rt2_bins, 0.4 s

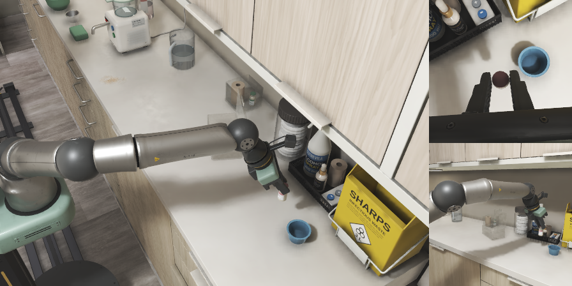R 618 -464 144, 48 -21 -85, -42 -91 -1, 23. Base. Camera 77 -1027 1024, 37 62 -69, 86 -50 0

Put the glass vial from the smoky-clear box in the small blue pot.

0 132 75 107 128 128 128 206 128 128 128
